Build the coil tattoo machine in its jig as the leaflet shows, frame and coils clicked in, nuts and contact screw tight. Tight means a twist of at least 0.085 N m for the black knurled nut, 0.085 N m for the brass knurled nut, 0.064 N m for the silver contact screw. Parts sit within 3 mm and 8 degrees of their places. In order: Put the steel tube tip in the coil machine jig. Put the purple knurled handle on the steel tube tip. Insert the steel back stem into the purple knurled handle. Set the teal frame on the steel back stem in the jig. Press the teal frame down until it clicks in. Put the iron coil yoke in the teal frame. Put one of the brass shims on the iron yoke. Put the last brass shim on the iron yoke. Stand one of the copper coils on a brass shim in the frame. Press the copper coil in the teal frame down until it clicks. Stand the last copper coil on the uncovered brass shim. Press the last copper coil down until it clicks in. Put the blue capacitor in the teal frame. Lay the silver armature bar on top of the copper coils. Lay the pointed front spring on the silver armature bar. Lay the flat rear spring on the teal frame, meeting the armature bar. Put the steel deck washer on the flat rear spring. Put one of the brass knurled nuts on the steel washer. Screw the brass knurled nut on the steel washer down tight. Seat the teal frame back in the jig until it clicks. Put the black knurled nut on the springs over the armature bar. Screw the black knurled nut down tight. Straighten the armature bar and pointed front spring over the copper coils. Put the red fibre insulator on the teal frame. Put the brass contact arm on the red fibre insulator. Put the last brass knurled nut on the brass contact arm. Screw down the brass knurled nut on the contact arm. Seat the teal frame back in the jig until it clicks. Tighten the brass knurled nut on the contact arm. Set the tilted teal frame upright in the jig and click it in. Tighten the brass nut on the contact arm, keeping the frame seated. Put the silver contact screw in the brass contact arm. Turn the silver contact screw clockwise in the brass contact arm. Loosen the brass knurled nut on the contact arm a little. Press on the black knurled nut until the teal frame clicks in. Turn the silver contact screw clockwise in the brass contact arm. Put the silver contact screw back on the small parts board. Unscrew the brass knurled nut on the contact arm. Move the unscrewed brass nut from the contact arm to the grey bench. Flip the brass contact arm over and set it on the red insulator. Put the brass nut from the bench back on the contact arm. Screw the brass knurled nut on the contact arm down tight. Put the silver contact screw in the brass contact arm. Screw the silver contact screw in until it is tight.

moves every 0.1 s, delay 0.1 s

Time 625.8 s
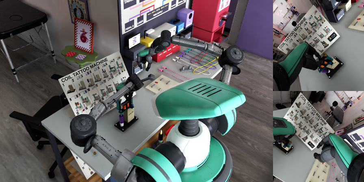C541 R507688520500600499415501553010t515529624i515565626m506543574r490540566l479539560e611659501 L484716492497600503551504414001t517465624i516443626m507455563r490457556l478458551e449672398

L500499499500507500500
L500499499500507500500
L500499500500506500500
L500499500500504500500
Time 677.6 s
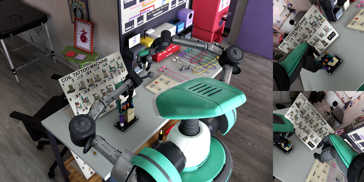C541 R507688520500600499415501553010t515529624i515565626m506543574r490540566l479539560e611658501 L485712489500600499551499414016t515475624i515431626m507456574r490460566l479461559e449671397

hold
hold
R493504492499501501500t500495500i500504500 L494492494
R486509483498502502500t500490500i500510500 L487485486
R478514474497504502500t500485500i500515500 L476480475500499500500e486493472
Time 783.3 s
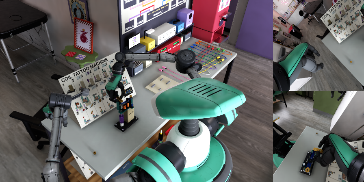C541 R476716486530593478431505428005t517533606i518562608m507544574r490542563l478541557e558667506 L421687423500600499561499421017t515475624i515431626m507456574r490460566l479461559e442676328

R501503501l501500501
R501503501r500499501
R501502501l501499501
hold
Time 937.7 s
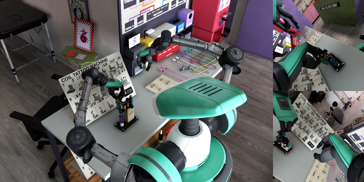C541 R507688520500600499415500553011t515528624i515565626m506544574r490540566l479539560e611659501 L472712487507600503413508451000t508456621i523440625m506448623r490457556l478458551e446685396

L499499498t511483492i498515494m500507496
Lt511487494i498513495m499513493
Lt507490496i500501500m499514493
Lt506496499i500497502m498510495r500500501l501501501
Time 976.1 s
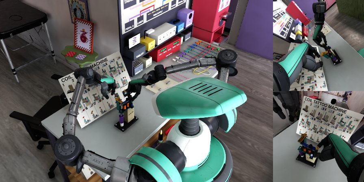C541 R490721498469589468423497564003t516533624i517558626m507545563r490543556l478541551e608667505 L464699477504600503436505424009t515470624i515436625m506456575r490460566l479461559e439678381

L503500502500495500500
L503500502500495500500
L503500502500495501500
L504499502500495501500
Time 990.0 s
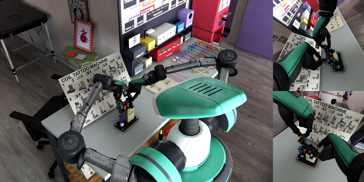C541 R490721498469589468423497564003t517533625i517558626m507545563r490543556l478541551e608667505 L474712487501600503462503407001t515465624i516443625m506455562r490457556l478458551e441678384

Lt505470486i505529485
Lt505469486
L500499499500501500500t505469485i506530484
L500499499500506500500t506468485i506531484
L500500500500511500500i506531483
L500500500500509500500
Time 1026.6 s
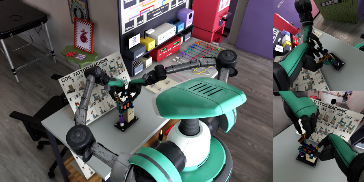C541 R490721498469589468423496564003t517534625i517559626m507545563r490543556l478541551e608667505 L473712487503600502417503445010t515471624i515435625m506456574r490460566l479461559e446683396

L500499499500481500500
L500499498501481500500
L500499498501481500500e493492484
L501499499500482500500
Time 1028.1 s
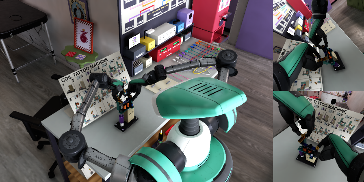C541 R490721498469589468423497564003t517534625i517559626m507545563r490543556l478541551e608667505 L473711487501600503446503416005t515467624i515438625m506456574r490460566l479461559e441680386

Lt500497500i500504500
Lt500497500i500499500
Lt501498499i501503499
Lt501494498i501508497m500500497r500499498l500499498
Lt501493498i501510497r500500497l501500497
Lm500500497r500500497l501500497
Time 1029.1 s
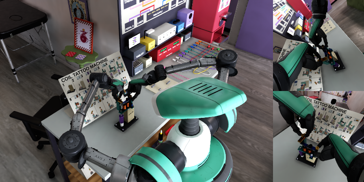C541 R490721498469589468423497564003t517534625i517559626m507545563r490543556l478541551e608667505 L473711487501600503446503416002t515465624i516441625m506456570r490460562l479461556e441680386

hold
Lm500500497r500499497l500499498
hold
Lt501493498m500500497l500499498
Lr499499499
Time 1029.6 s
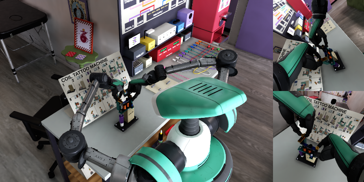C541 R490721498469589468423497564003t517534625i517559626m507545563r490543556l478541551e608667505 L473711487501600503446503416002t515465624i516441625m507456564r491459557l479459552e441680386

Lt502483494i503518493m500500499r499498500l500499500
Lt504469485i506531484m500500501
Lt506460477i509539475
Li509539475m500499500r500499499
Lt507460477i509540474m500499499l500500499
hold
Lm500500499
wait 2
L500500500500506500500
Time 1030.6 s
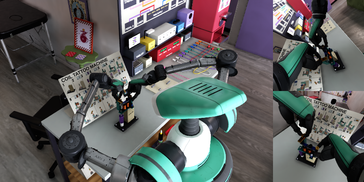C541 R490721498469589468423497564003t517534625i517559626m507545563r490543556l478541551e608667505 L473711487501600503446503416000t514463623i516442625m507455563r490457556l478459551e441680386

L500500500500511500500
L500499500500509500500
L500499500500504500500
hold
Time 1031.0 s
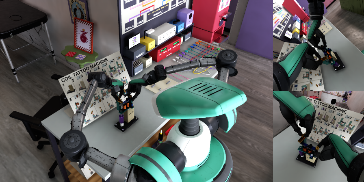C541 R490721498469589468423497564003t517534625i517558626m507545563r490543556l478541551e608667505 L473711487502600503438503422000t516463624i516442625m507455563r490457556l478459551e442681388

hold
L500500499500506500500
L500500499500511500500
L500500500500510500500
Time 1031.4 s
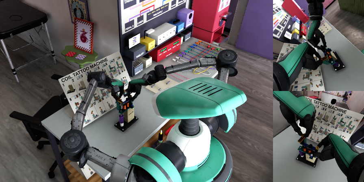C541 R490721498469589468423497564003t517534625i517559626m507545563r490543556l478541551e608667505 L473711487502600503435503424000t516463623i516442625m507455563r490457556l478459551e442682389

hold
hold
hold
hold
L500499499500506500500
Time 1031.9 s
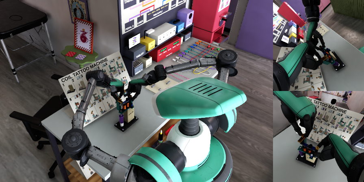C541 R490721498469589468423497564003t517534625i517558626m507545563r490543556l478541551e608667505 L473711487502600503429503430000t518463624i516442625m507455563r490457556l478459551e443683390

L500499500500511500500t503461477
L500500500500510500500
hold
hold
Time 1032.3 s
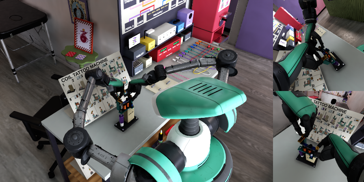C541 R490721498469589468423497564003t517534625i517558626m507545563r490543556l478541551e608667505 L473711487503600502422503438000t519463623i516442625m507455563r490457556l478459551e444683393

Lt500462478
hold
L500499500500503500500
L500499500500509500500
L500500500500510500500
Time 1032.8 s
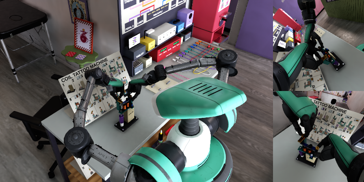C541 R490721498469589468423497564003t517534625i517559626m507545563r490543556l478541551e608667505 L473711487503600502418503442000t519463623i516441625m507455563r490457556l478459551e445684394

L500500500500507500500
hold
hold
R500500499 L501499496t511480487i505521485r500500499
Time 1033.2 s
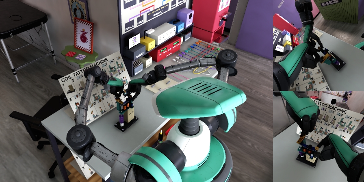C541 R490721498469589467423496564003t517533625i517558626m507545563r490543556l478541551e608667505 L473712488503600502415504448000t509443614i521468612m507454563r490457556l478459551e446684396

Lt510483490i502509495
Lt505522511i494472515m500502503r500501502l501501502
Lt505518511i495478514m500502512r500503510l501502509
Li496483511m500502511r500502510
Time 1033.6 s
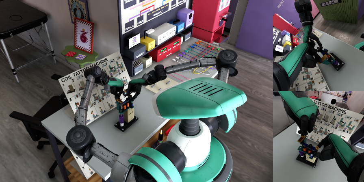C541 R490721498469589468423496564003t517533625i517558626m507545563r490543556l478541551e608667505 L473711487503600502415504448000t509446617i520463617m506455565r490458557l478459552e446684396

R500500499 L500500499t506514506
Lt506511505
Lt506510504i498488505
Lt507507504
Lt508496498i500502499m500500498r500500499l500500499
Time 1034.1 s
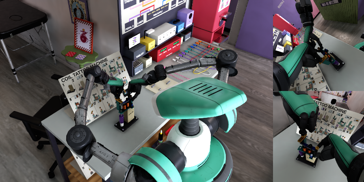C541 R490721498469589468423497564003t517533625i517558626m507545563r490543556l478541551e608667505 L473710487503600502415504447000t508450620i519461620m506456574r490460566l479461560e446683396

L500500500t510480489i504516489m500500497r500500497l500500497
Lt512469479i506527478m500500497
Lt512472481i506524480m500500497r500500497l501500497
Lt511475483i505520484m500500497r500500497l501499498
Lt511478486i504516488m500500497l501499498
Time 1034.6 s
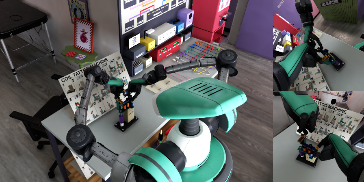C541 R490721498469589467423497564003t517533625i517558626m507545563r490543556l478541551e608667505 L473710487503600502415503447000t509443616i521470615m506455572r490460563l479461557e446683396

Lt510482489i503511491m500500498l500500499
Lt508500501i499492504m500502500r500500502l501501501
Lt501522508i496472512m500503502r500499503l500500502
Lt499530508i495466513m500502501r500499504l500500502
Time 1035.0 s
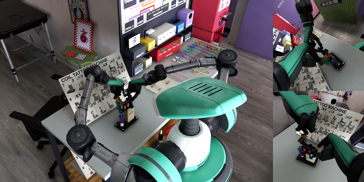C541 R490721498469589467423497564003t517533625i517558626m507545563r490543556l478541551e608667505 L473710487503600502415503447000t511441615i522475612m506453571r490460561l479460555e446683396

Lt499528507i496469512r500500502l500500502
Li497474507m500501502r500500502l500500502
Li498476507r500501501
Lt505503501i497474507l500501501
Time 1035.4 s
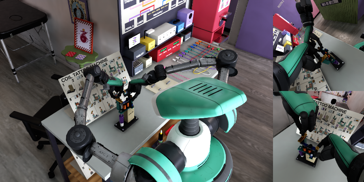C541 R490721498469589468423497564003t517533625i517558626m507545563r490543556l478541551e609667505 L472710487503600502415503447001t509470623i518453620m506456573r490459565l479460559e446683396

Rt503523491i503478491 Lt505501501i496472507
Li495470506
Li494468505
R499499500 Lt501499500i493466505
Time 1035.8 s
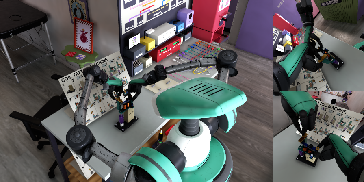C541 R490721498469589468423497564003t516533625i516558626m507545563r490543556l478541551e609667505 L472709487502600502415503447004t514472624i518450621m506456574r490460566l479461559e446683396

Li493464505
Li492462505
L503504502i492460504
L502504501i492458504
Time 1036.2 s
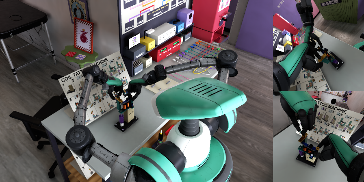C541 R490721498469590468423497564004t516533625i516558626m507545563r490543556l478541551e609667505 L471709486502600502415503447005t515471624i517447621m506456574r490460566l479461559e446683396

L501504501i492458503
L501504501i492459502
L500504501
L500503501
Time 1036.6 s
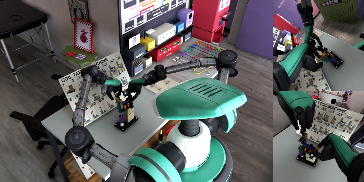C541 R490721498469590468423497564003t516533625i516558626m507545563r490543556l478541551e609667505 L470709485503600502415503447008t515471624i516441625m506456574r490460566l479461559e445683395

L501502501
L501501501
L502499502
L503497502i494471499
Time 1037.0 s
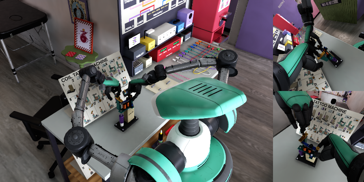C541 R490721498469590468423497564003t516533625i516558626m507545563r490543556l478541551e609667505 L468708484503600502415503447011t515471624i515433626m506456575r490460566l479461559e445683394

L504494503
L504493502i495477498
L502495502i498492499
Rt501523491 Li502522500
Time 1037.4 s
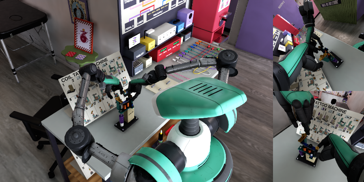C541 R490721498469589467423497564003t517533625i516558626m507545563r490543556l478541551e609667505 L469706485503600502415504448024t515471624i511408626m506456574r490460566l479461559e445682395

Li503526500
Li503521499
hold
hold
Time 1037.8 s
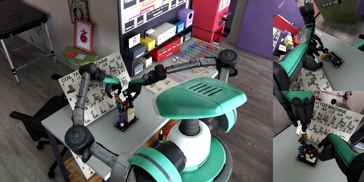C541 R490721498469589468423496564003t516533625i516558626m507545563r490543556l478541551e608667505 L469705485503600502415503447012t515471624i515432626m506456574r490460566l479461559e445681395

hold
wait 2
L503501500501497499500t500506500i500494499
L505501500501493499500t500507500i500493499
L506501500501491499500
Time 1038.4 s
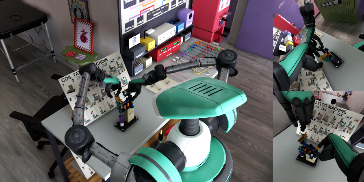C541 R490721498469589468423496564003t516533625i516558626m507545563r490543556l478541551e608667505 L469705485503600502416504446011t515472624i515435626m506456574r490460566l479461559e445682394

L505500500502491499500
L506501500502491499500
L505501500501490499500
L506501500501490499500e495497489
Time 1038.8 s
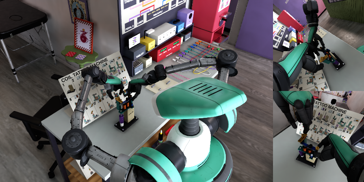C541 R490721498469589467423496564003t516533625i516558626m507545563r490543556l478541551e608667505 L471706485504600505423506436020t515477624i515429625m506456574r490460566l479461559e443683390

L506500500502490499500
L507500500502491499500
L506501500501491498500
L506501500501491498500
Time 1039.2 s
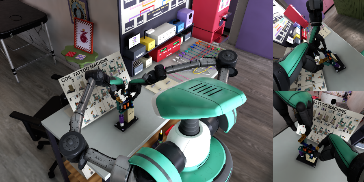C541 R490721498469589468423496564003t516533625i516558626m507545563r490543556l478541551e608667505 L474706485504600508434509426020t515477624i515429625m506456574r490460566l479461559e441682386

L506501500501491499500
L506500500502491499500
L506501500502490499500
L506501500501490499500
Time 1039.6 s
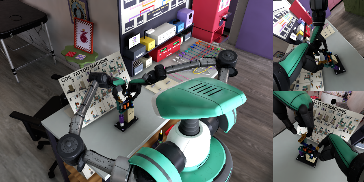C541 R490721498469589468423496564003t516533625i516558626m507545563r490543556l478541551e608667505 L476706485505599510443511419020t515477624i515429625m506456574r490460566l479461559e440682384

L506500500501491499500
L506500500501491499500
L506501500502491499500
L506501500502490499500
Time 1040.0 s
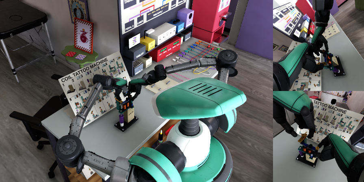C541 R490721498469589467423496564003t516533625i516558626m507545563r490543556l478541551e608667505 L479707485505599512454513412020t515477624i515429625m506456574r490460566l479461559e439680381

L505501500502490499500e499493494
L504501500501491499500e500491496
Rt500523491i504477490 L503501500501491499500
L505506500501492499500
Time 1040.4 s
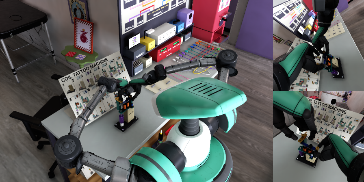C541 R490721498469589468423496564003t516533625i516558626m507545563r490543556l478541551e608667505 L481707486505599515467516407020t515477624i515429625m506456574r490460566l479461559e439678379

L506510500501494499500
L505515500
L502517500
L500512500
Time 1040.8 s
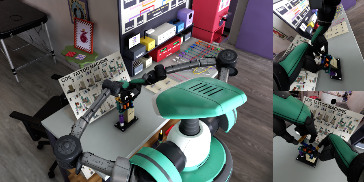C541 R490721498469589468423497564003t516533624i516558626m507545563r490543556l478541551e608667505 L483711486505599516475517405020t515477624i515429625m506456574r490460566l479461559e439678379

hold
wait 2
L501500500
L501501500
L501502500
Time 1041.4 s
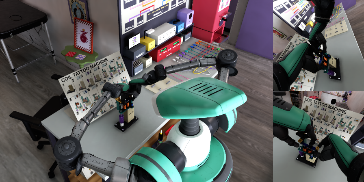C541 R490721498469589468423497564003t516534624i516558626m507545563r490543556l478541551e608667505 L483714486505599516475517405020t515477624i515429625m506456574r490460566l479461559e439680379

L500503500
L500503500
L500503500
L500503500
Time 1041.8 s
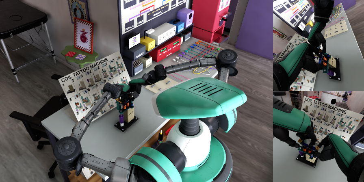C541 R490721498469589468423497564003t516534624i516558626m507545563r490543556l478541551e608667505 L483715486505599517475517405020t515477624i515429625m506456574r490460566l479461559e439680379

Li499500501
L500503500
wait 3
L500505500
Li500499500
hold
L500506499
hold
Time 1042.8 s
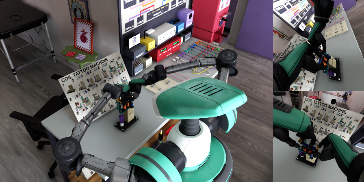C541 R490721498469589468423496564003t516534624i516559626m507545563r490543556l478541551e608667505 L483715486505598517475518405020t515478624i515429625m506456574r490460566l479461559e438680379

hold
Li500499501
L500507500
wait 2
Rt502522492 Li500499500
L500507499
L500508499
L500508499
L500508499
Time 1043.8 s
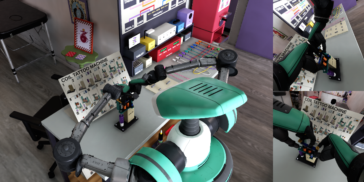C541 R490721498469589468423496564003t516534624i516559626m507545563r490543556l478541551e608667505 L483715485505598518475519405021t515478624i515428625m506456574r490460566l479461559e438681378

L500509498i500501500
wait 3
Li501503500
Li501504500
hold
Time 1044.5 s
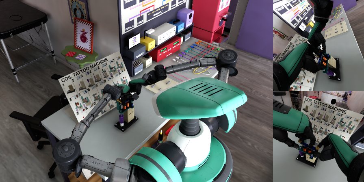C541 R490721498469589468423496564003t516534624i516559626m507545563r490543556l478541551e608667505 L483715485505598519475519405021t515478624i515427625m506456574r490460566l479461559e438681377

hold
Li501505500
L499510499
L499511499
Li501506500
hold
L500511499
Li501507499
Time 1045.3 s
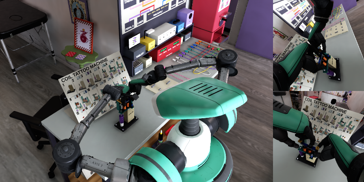C541 R490721498469589468423496564003t516534624i516559626m507545563r490543556l478541551e608667505 L483715485505598519475520405021t515478624i515427626m506456574r490460566l479461559e438681377

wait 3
L500506499i501507500
L500501501
L500497502i501508499
R500499500 L500493502
